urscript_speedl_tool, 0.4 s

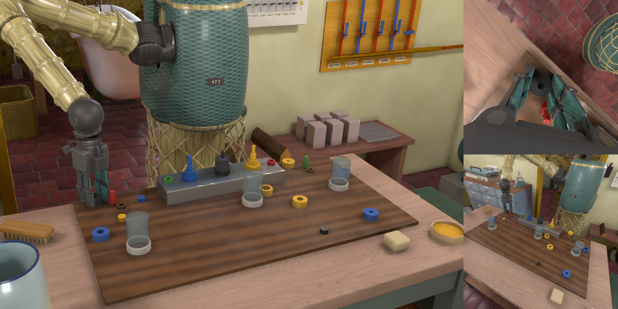R -351 697 1208, 1 100 0, 65 0 76, 35. Camera 731, 1 42 91, 100 -3 0

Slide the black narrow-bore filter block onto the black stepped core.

speedl(in_tool([-0.014, 0.021, -0.133, 0.00, 0.00, 0.08]), a=5)
rq_move(188)
